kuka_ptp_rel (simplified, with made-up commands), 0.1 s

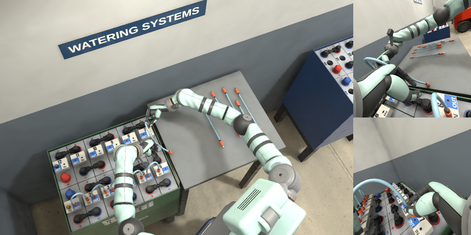R joints 69 41 -44 53 139 -58 23, 674 -115 988, -22 87 -45, 97 22 -4, 0, tips 12 31 105, 13 47 106, 6 37 53. L joints 89 30 -68 58 143 -74 -8, 560 -37 976, -33 -17 -93, -31 95 -7, 5, tips 12 -27 104, 13 -52 106, 6 -37 63. Torso joints 230. Base. Camera 162 314 2394, 28 -34 -90, -75 -66 2

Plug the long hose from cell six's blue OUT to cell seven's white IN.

R: PTP_REL {A1 -1.01, A2 -0.77, A3 0.41, A4 -0.52, A5 -0.33, A6 0.52, A7 -1.29}
L: PTP_REL {A1 -0.04, A2 0.16, A3 0.01, A4 0.24, A5 -0.04, A6 0.04, A7 0.06}
L: GRIP(4.8)
